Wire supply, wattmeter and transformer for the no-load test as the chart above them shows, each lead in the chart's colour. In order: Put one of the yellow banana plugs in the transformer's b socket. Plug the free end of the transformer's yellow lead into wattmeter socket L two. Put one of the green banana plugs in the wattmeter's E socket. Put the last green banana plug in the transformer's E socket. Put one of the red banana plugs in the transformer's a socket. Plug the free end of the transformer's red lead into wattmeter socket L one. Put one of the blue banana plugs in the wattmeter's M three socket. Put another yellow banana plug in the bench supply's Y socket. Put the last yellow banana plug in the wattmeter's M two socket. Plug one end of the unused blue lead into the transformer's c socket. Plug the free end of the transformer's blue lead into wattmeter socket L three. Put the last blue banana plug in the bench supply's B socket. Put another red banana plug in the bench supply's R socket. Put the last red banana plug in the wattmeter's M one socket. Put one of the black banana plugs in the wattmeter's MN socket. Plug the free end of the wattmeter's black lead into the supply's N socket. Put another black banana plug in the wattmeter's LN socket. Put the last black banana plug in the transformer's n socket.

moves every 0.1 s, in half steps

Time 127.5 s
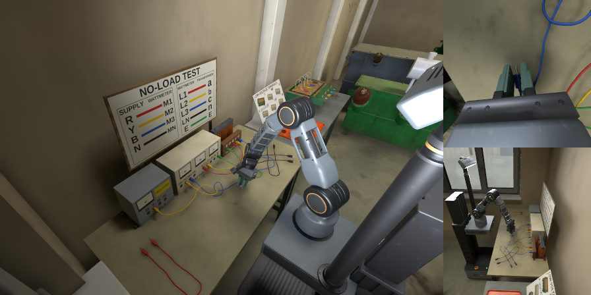C539 R528711433476593471422499563016e564592411

R521498484499462499500
R522498485500460500500
R524498489500462500500
R528500496500462500500
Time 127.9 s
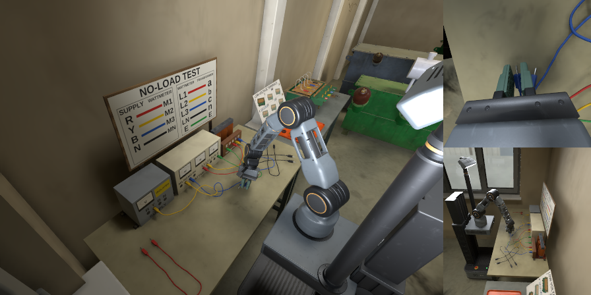C539 R533710430485593465408500538016e564592411

R528502502500462500500
R531502505500462500500
R533502506501462499500
R534502508501462499500
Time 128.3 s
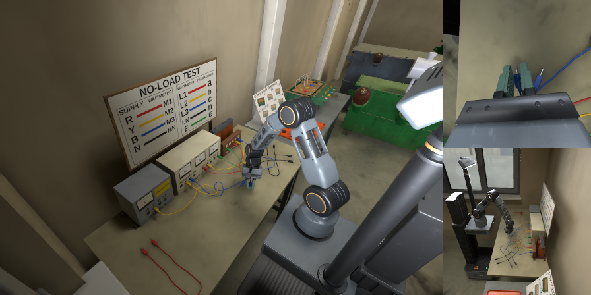C539 R539711431496593463401500511016e565593412

R533502509500462500500
R533502509500462500500
R533504506500464500500
R530512506499474499500
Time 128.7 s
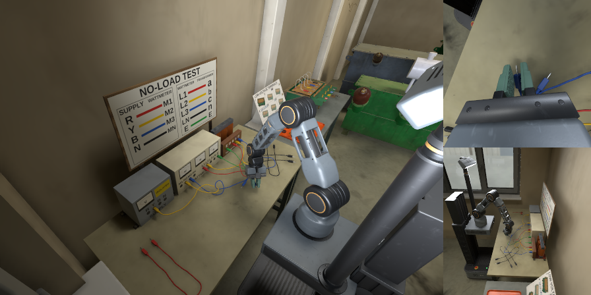C539 R546711432506593463401499483016e566593413

R524518506499486499500
R513524504501496499500
R504524501
R500516500500502500500
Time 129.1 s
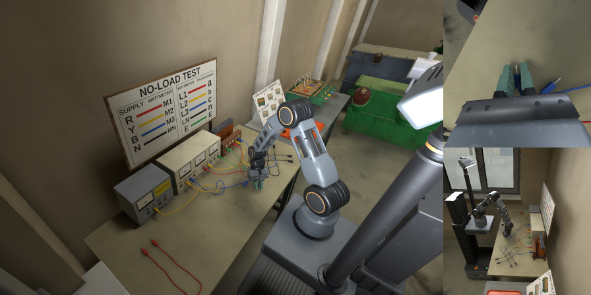C539 R550716433509593463403500477016e565596416

R500506500
R500502500
hold
hold
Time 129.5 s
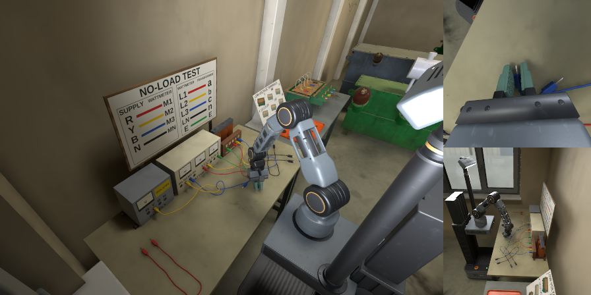C539 R550717433508593463403500478016e565596417

hold
hold
R498500517
R494500536500502500500
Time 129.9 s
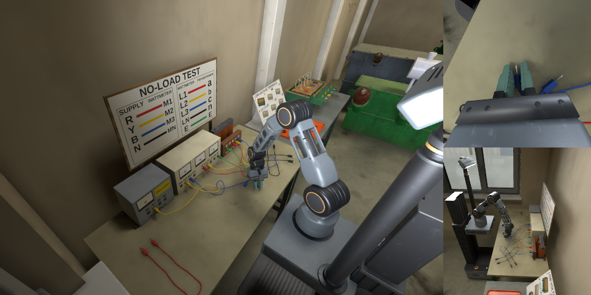C539 R549717435508593463403500478016e565597417

R494502541
R495500534500502500510
R496500518500500500506
R497496509
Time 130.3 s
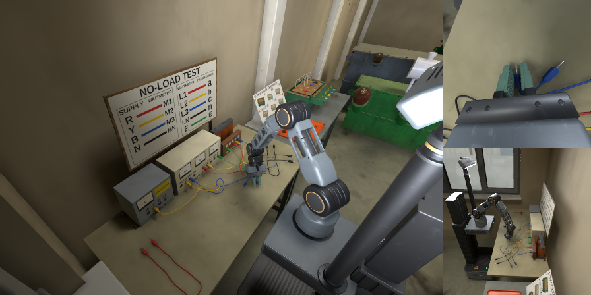C539 R548717441508592463402500479020e565600420

R499476504503502500500
R496454502503506500500
R487456499500524500500
R476472499499544501500
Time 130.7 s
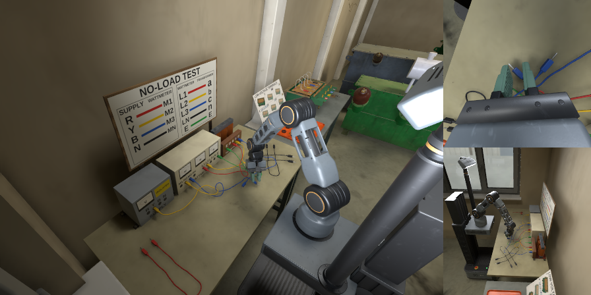C539 R546709442503593463400500491022e567595417

R466482504500560500500
R463484504500570500500
R460486504500570500500
R465486505500566500500
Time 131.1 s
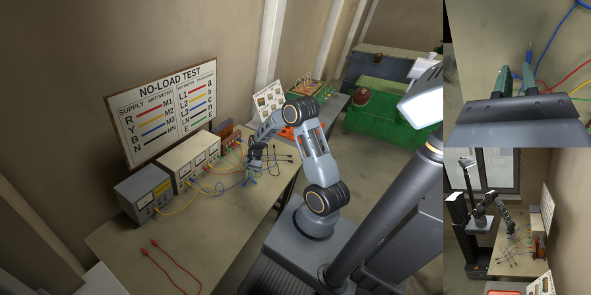C539 R539706442488593465406500534022e569593415

R475490504500548500500
R484494502499530501500
R492498500499514501500
R496498502500506500500
